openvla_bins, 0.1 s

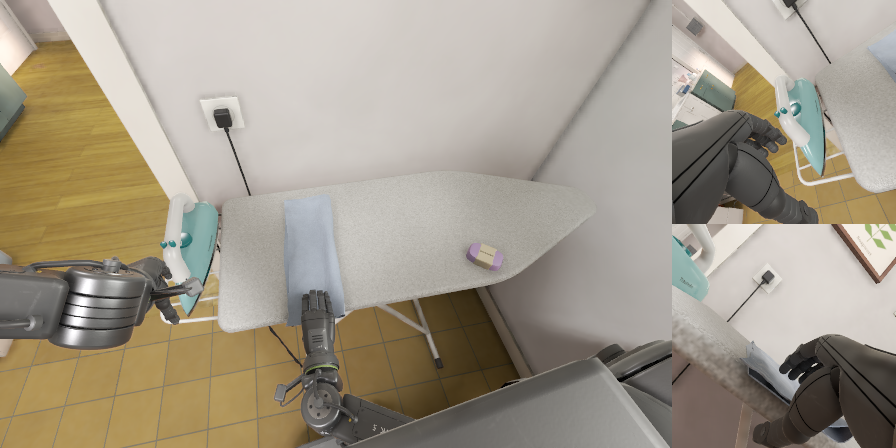R -55 190 685, -9 -14 99, -9 -99 -14, 57, tips 13 4 105, 18 72 105, 4 75 105, -10 76 102, -24 79 90. L -267 115 507, 0 61 79, 48 70 -54, 70, tips 12 2 105, 18 -81 105, 3 -80 106, -11 -81 102, -23 -78 90. Camera 1533, 0 -61 -79

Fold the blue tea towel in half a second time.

128 128 127 128 128 128 153 128 129 128 128 127 128 128 127 128 128 127 128 128 128 128 128 128 128 128 128 128 220 128 128 128 128 128 128 128 128 128 128 128 128 128 128 128
